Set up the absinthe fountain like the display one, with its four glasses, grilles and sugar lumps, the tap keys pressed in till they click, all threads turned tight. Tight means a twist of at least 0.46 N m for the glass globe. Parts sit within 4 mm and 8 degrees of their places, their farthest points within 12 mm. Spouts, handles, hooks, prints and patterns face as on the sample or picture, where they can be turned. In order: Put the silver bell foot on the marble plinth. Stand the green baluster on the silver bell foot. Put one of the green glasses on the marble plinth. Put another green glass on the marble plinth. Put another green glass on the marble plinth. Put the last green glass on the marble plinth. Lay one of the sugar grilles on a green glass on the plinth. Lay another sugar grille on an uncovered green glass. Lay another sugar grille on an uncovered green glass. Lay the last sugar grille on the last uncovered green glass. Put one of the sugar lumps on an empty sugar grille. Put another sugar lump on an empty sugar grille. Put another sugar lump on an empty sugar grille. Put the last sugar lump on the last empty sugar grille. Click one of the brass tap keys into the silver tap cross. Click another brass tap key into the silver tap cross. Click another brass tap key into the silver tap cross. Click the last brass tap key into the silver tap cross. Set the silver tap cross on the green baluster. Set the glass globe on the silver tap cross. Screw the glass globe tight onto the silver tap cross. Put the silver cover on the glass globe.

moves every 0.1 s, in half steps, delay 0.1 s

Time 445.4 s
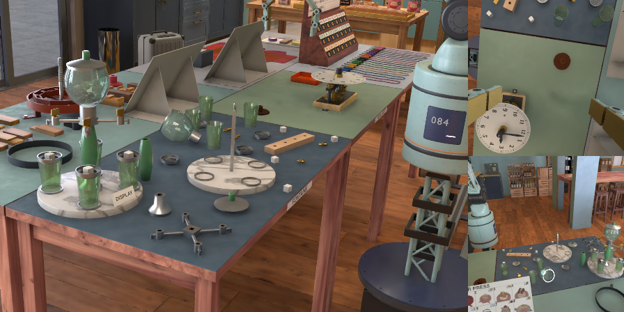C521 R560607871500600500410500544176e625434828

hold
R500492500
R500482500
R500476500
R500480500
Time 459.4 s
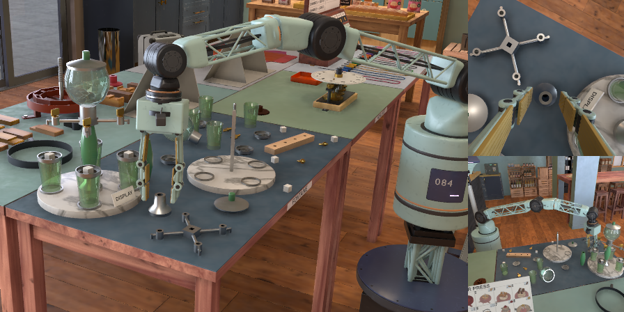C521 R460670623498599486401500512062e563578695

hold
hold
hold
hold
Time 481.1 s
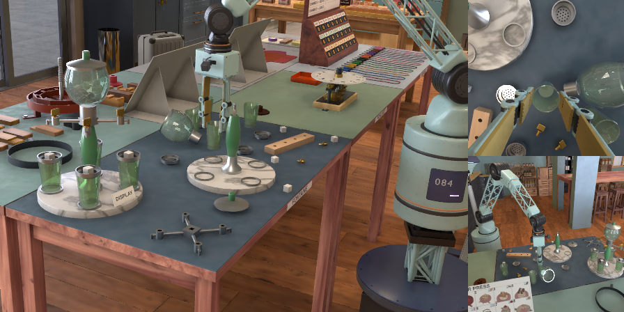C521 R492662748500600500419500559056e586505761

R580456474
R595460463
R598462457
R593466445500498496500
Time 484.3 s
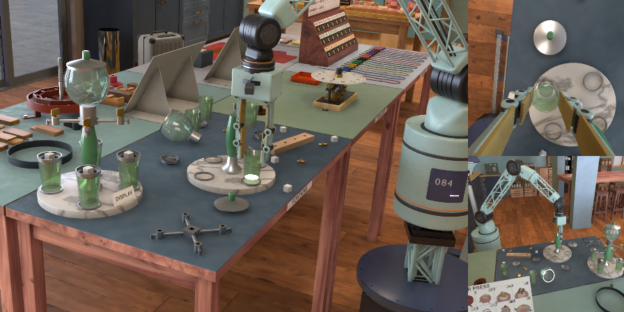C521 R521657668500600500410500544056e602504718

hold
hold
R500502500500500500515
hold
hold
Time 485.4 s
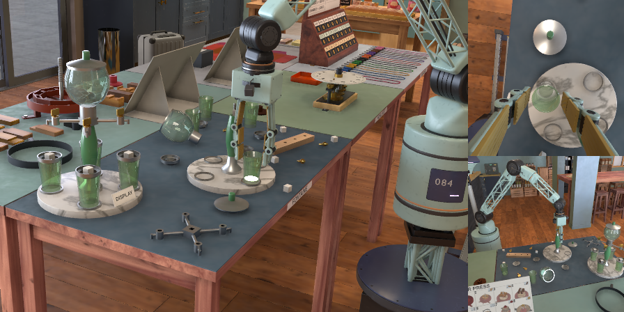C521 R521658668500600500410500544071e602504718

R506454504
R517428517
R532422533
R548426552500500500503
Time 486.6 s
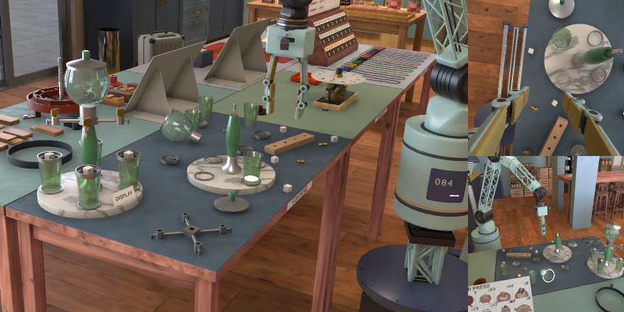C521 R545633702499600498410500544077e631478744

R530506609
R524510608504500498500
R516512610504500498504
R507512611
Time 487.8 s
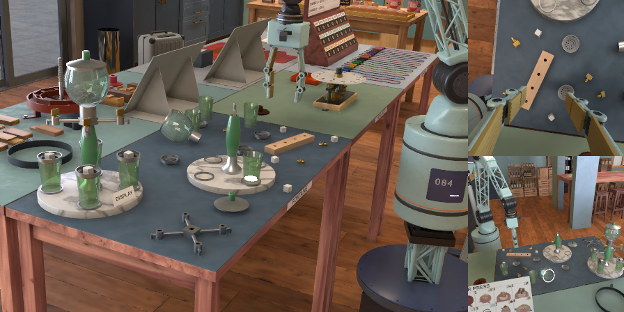C521 R548640770500600498410501544087e632474774

R452522601
R448524598
R443526594
R439528588
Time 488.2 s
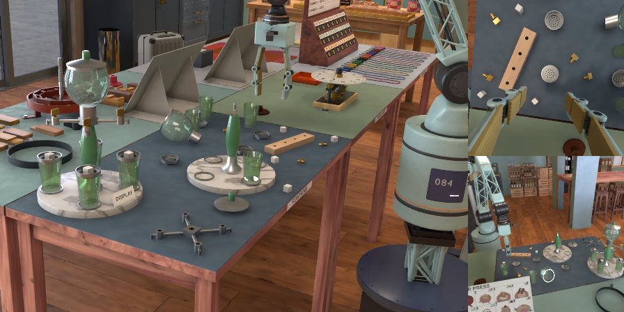C521 R539645791501600498410502544087e623478783

R438528581
R447526564
R460524545
R478518522
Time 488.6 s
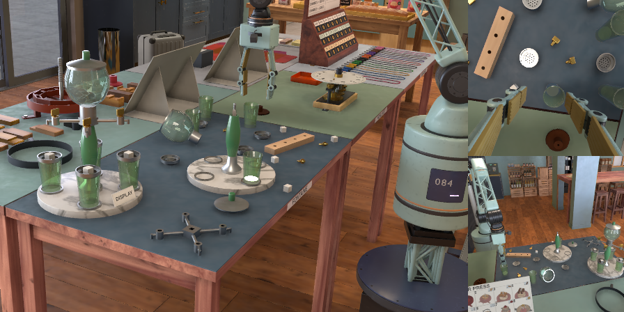C521 R527650807501600498410502544087e611486792

R489510509
hold
hold
hold
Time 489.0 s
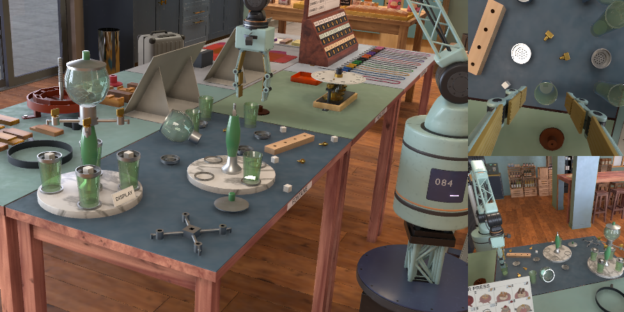C521 R524652810500600499410501544087e608488793

R500514500
R500526502
R500536502
R500534500
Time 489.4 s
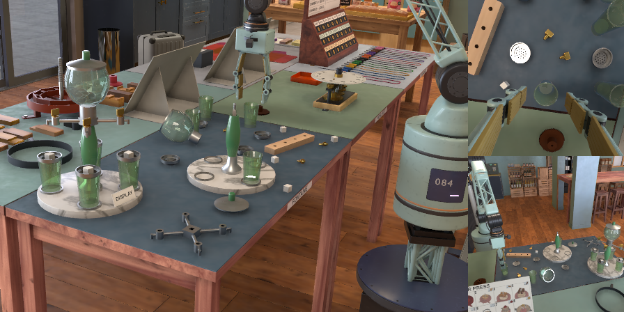C521 R524655810500600500410500544087e607489793

R500530500
R500522500
R500512500
hold
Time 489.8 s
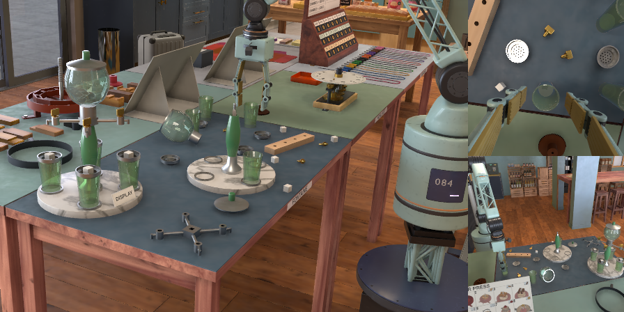C521 R524661810500600500410500544087e603491794

hold
hold
R500500500502500500467
hold
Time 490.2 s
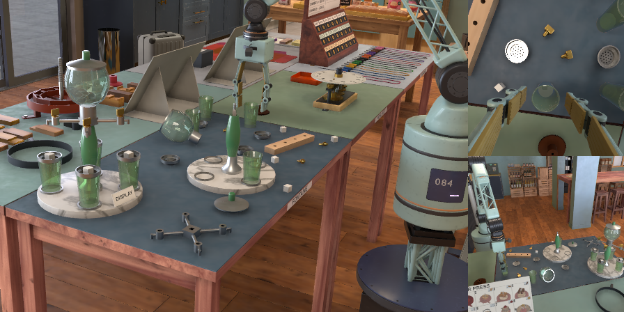C521 R524662810500600500410500544087e603491794

R500500500500500500500
hold
hold
hold
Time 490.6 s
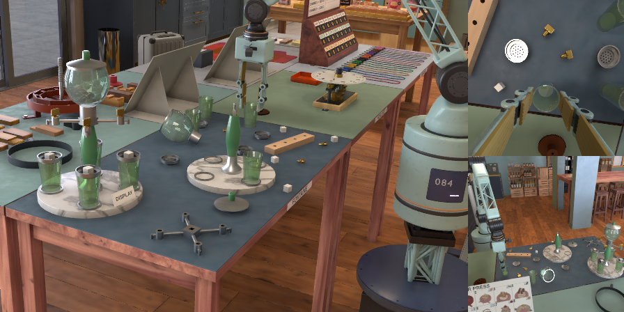C521 R524662810500600500410500544056e603491794

hold
R500500500500500500497
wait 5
R500482494
R499464482
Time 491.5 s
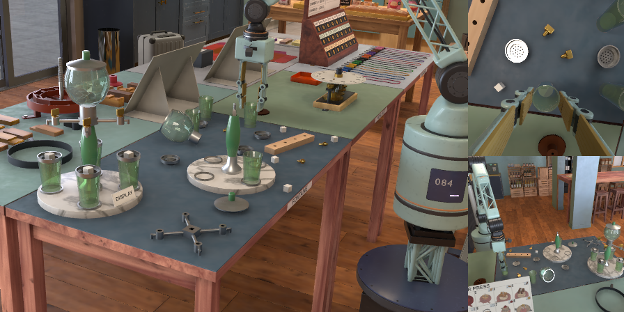C521 R524662810500600500410500544055e603491794

R498458450
R496468417
R498476396
R498480392
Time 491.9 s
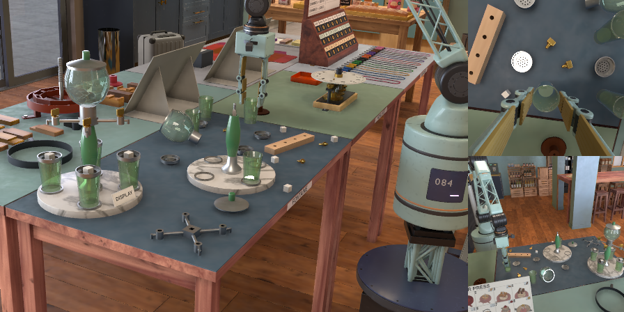C521 R523655800500600501410499544055e607488788

R496486391
R498488392
R501488390
R500490390
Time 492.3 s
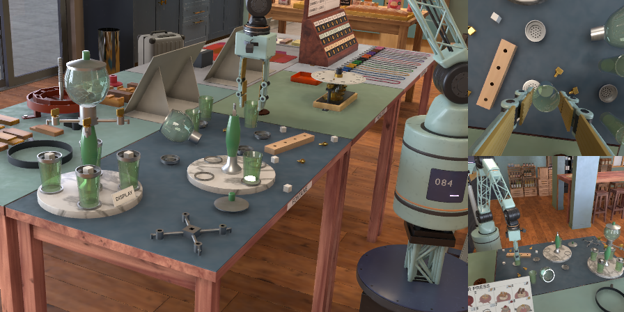C521 R523652778500600502410499544055e609486776

R500492392
R500492392
R502494390
R502494390
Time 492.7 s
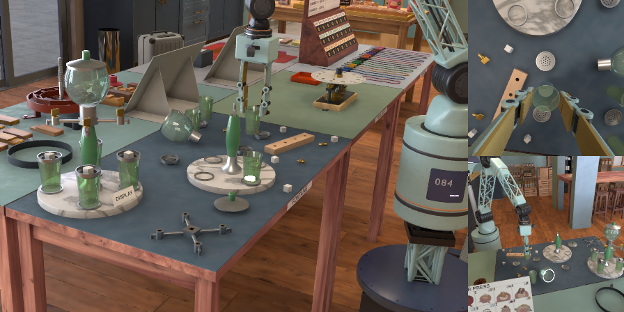C521 R523650755500600502410499544055e610486764

R502496390
R504496392
R504500392
R504500390
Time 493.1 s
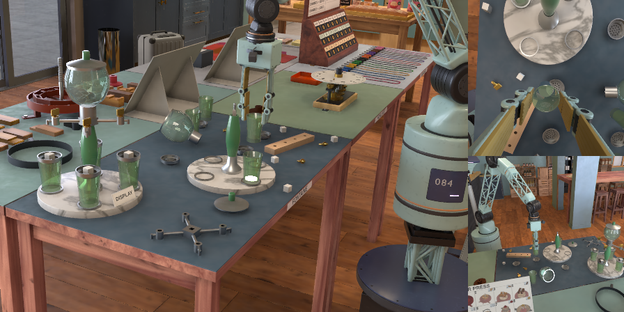C521 R524649732500600502410499544055e610487752

R504506392498500500500
R506508398
R504514420
R504516446
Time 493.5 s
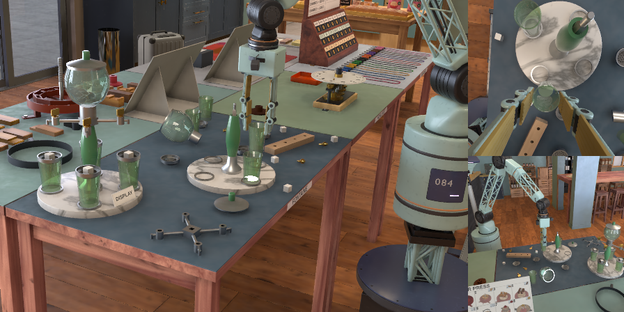C521 R525650709500600503410499544055e610490740

R502514474
R501508492
hold
hold
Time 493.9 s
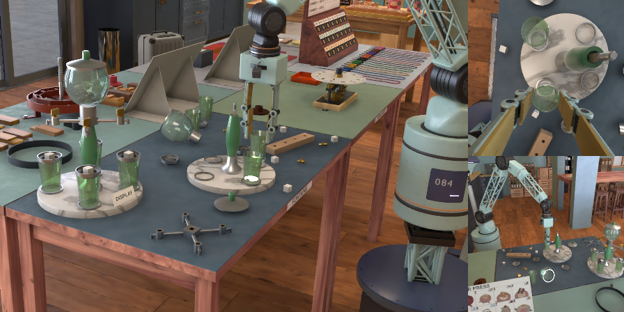C521 R526653702500600502410499544055e608492736

hold
R500508498498500502500
R500518498496500502500
R500520500
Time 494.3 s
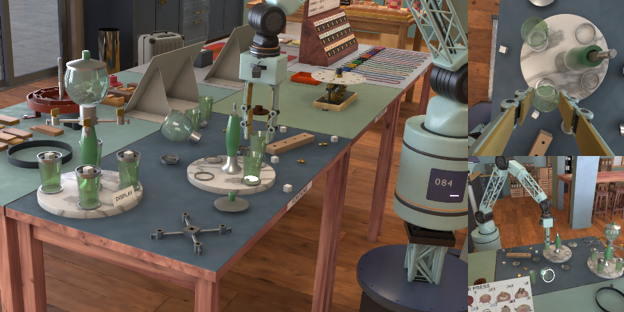C521 R526655701499600500410499544055e608492737

R500514500
R502508498
hold
hold
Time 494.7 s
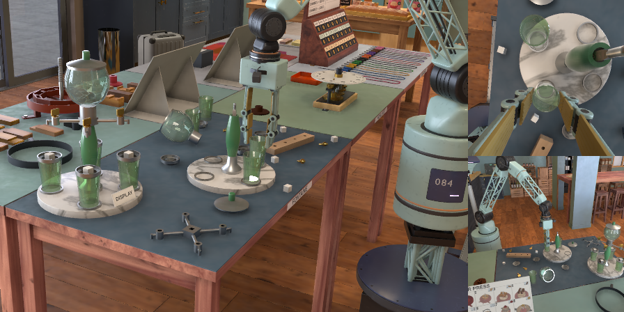C521 R526657701499600499410499544055e607493736

hold
R500500502500500500515
hold
hold
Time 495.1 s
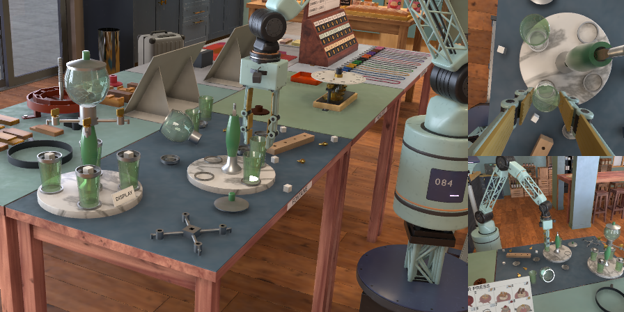C521 R526657702499600499410499544061e607493736

hold
hold
hold
R502480504
R507458515
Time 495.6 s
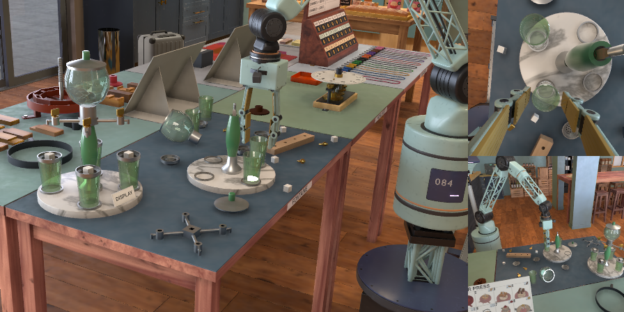C521 R526657702499600499410499544071e607493736

R519450544
R528458574500500498503
R531472597
R528482604502500498505
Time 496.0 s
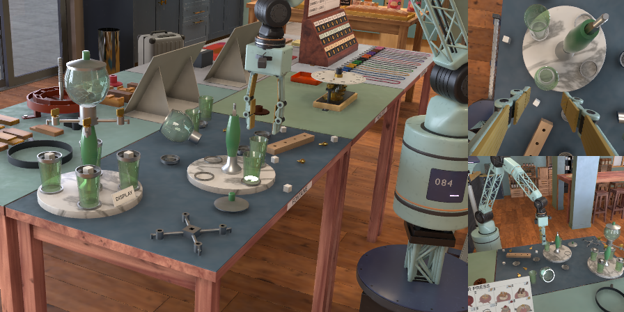C521 R530648713499600499410499544071e614487743

R522494610
R517498612502500498500
R509500613
R503502611502500498504
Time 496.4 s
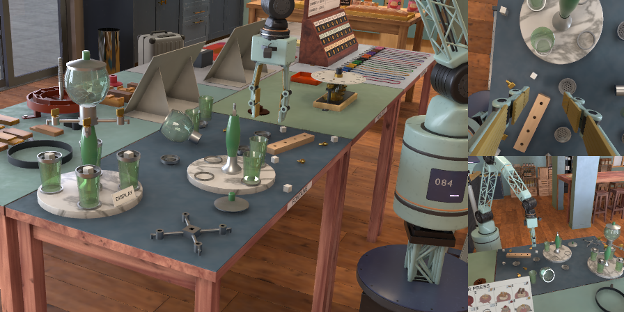C521 R535646739499600498410500544076e620481758

R495504612
R489506612
R479506611
R474508608504500500504
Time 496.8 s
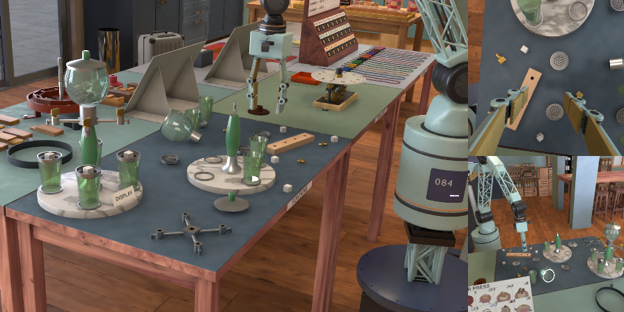C521 R534647759500600497410501544080e619480767

R464508608
R458508605506500500503
R452508601
R446506598
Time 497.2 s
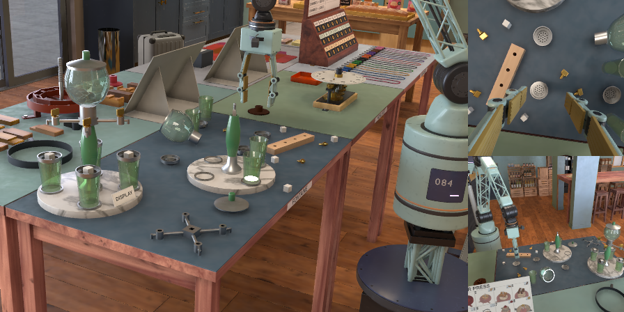C521 R526648781500600498410501544086e614483778

R438506596
R433508591
R425508586
R421506582502500502503
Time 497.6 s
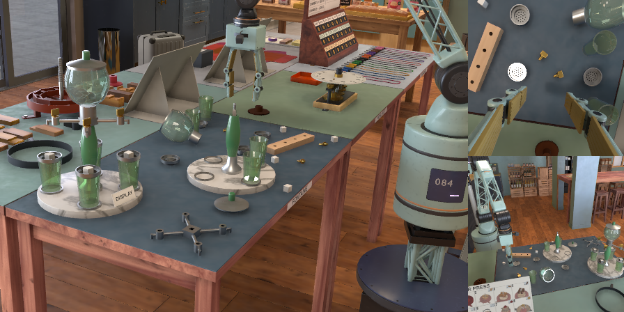C521 R513649800501600498410501544086e605489788

R416506578502500502503
R412508573504500502503
R409510563
R411508557
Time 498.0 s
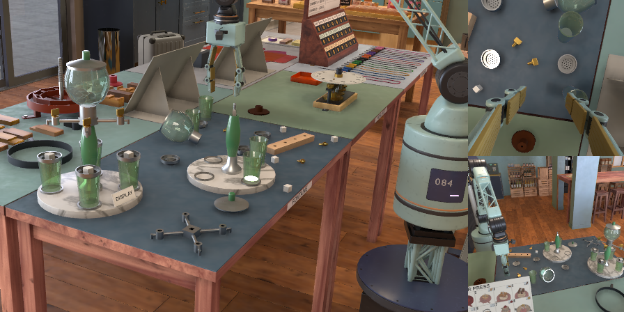C521 R496650816501600498410502544089e593500796

R427510542
R444510528
R467510515
R485508507
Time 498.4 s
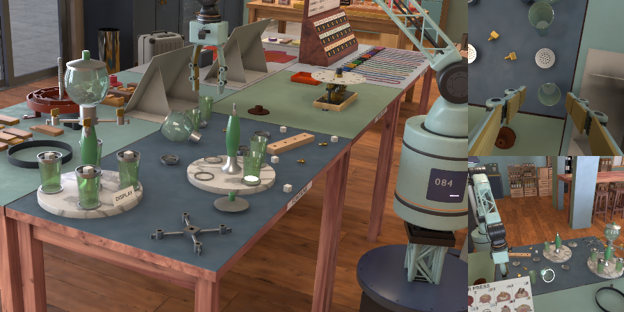C521 R482652824502600499410502544089e583510802

hold
hold
hold
hold
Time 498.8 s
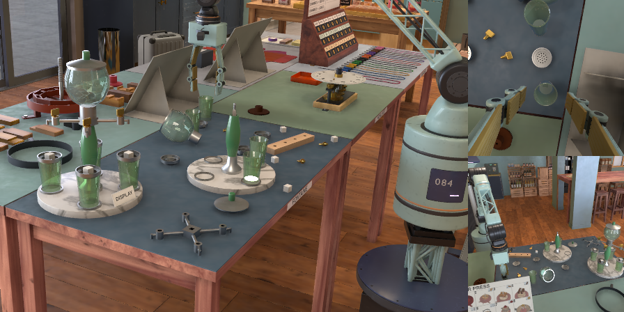C521 R481653824500600499410500544089e582511802

R500512502
R502524502
R502534502
R500534500
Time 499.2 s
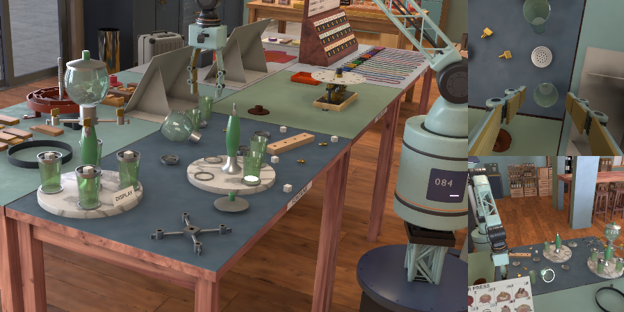C521 R482657825500600500410500544089e581512802

R500530500
R500524500
hold
R500504500
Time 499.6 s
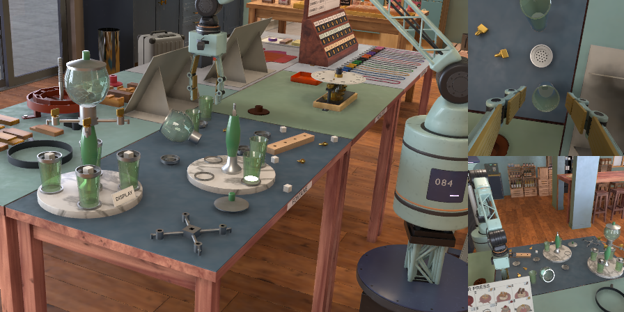C521 R482662825500600500410500544089e579514803

hold
hold
R500500500500500500464
hold
hold
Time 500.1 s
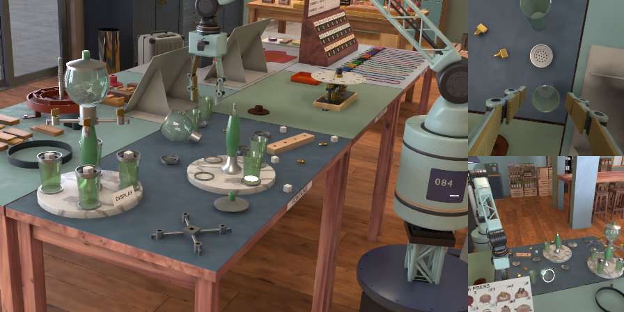C521 R482662825500600500410500544088e579514803

hold
hold
hold
hold
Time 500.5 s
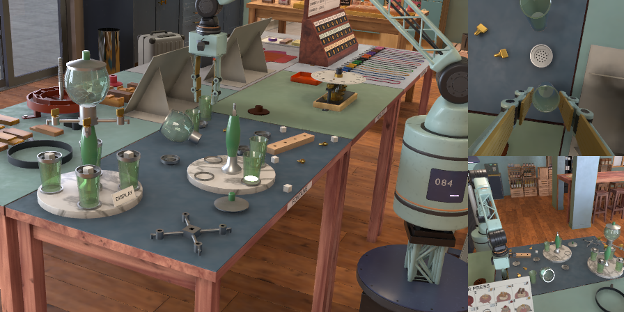C521 R482662825500600500410500544056e579514803

hold
R502480498
R505460488
R515452457
R524460424
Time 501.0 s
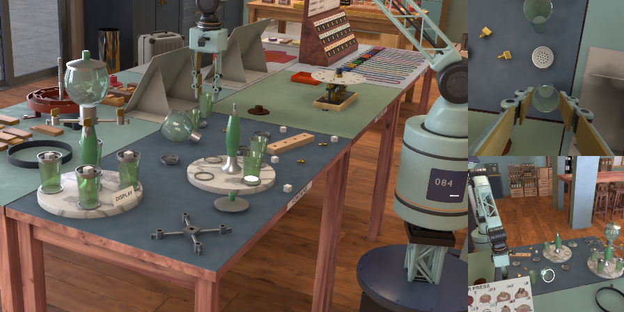C521 R482657823500600499410500544056e581512802

R530474400
R528482396
R526492394
R524492394
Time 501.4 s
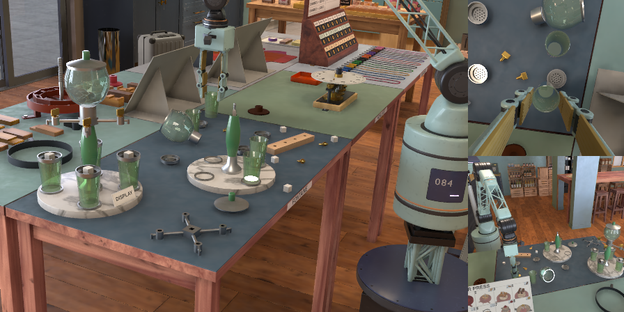C521 R488652803499600500410499544056e587504791

R522494393
R518496393
R516496391
R512496391
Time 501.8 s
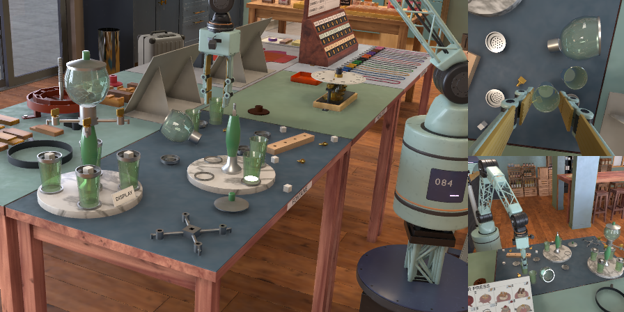C521 R493651777499600501410499544056e591500776

R510496392498500500500
R508496392
R506496392
R502496392
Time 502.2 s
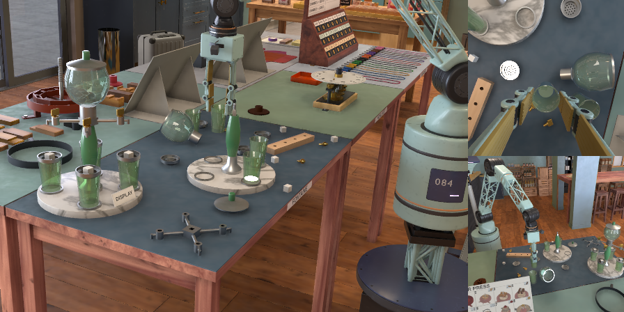C521 R495651754499600501410499544056e592499764

R500496392
R498496392
R496496391496500500500
R494500391
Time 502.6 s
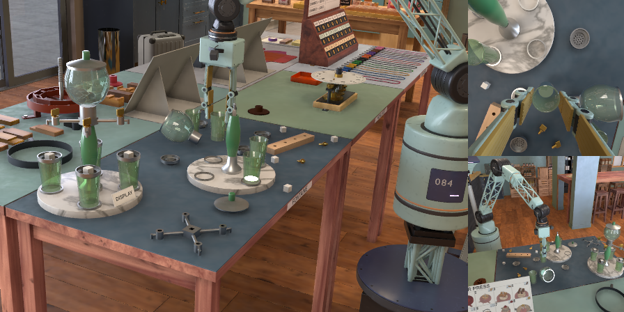C521 R495650731500600501410499544056e592501752

R490500395
R488502401
R488506421
R490512445
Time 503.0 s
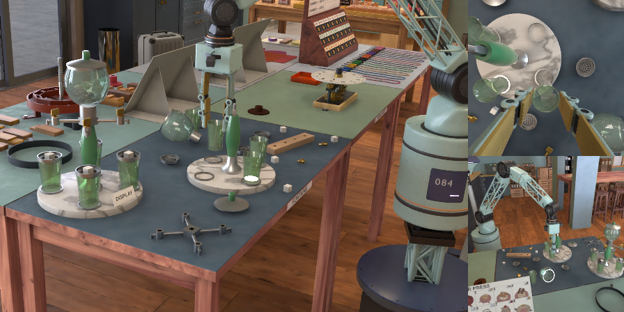C521 R493651712500600501410499544056e590504743

R494508473
R497506492
R500502500
hold
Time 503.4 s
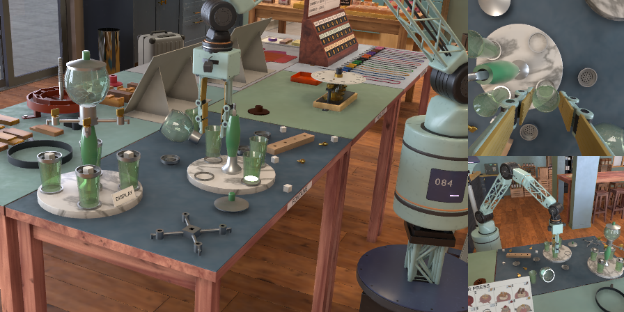C521 R492653707500600500410500544056e588507739

hold
hold
R500508500
R502514500
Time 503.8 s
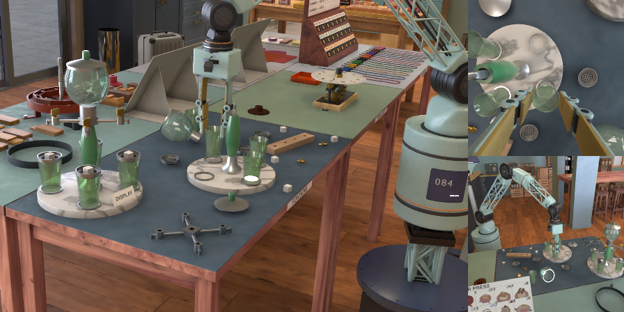C521 R492653707499600499410500544056e588507739

R502518500
R502514500
R500512500
R500510500
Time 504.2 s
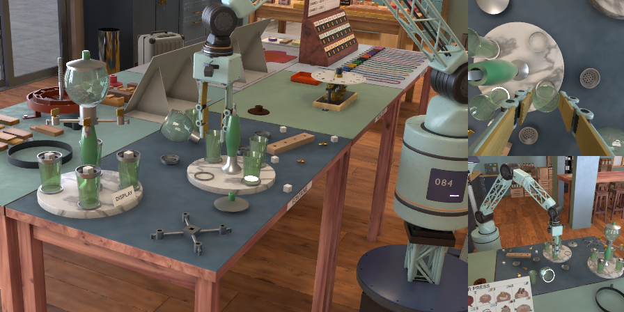C521 R492656707499600499410500544056e587508739

hold
hold
R500500500
hold
R500500500500500500515
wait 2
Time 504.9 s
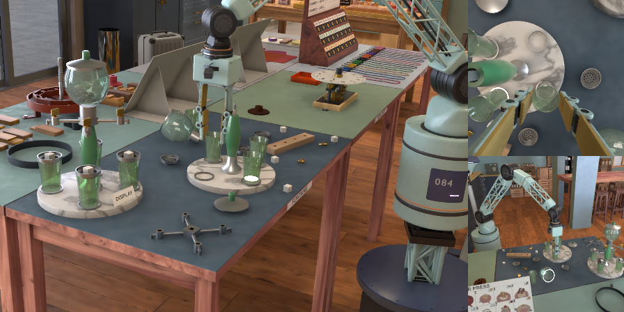C521 R492657707500600499410500544056e587509739

hold
hold
hold
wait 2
R500482502
